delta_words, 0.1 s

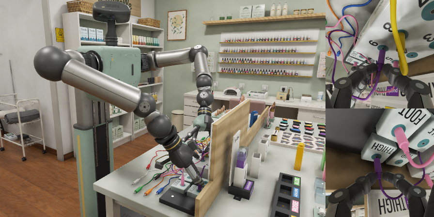R 126 395 679, 58 81 10, -5 -9 99, 9, tips 0 -14 145, 23 99 133, 0 12 147, -23 102 129. L 170 371 860, -10 81 -58, 99 10 -3, 7, tips 0 13 145, 23 -101 130, 0 -11 147, -23 -102 130. Base. Camera 1323, 0 23 97, 100 -1 0

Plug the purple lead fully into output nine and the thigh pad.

R right 0 close 9t500505500i500504496m500494500r500500500 L right 0 close 7t500495500i500499499m500505500r500499499 B500500500
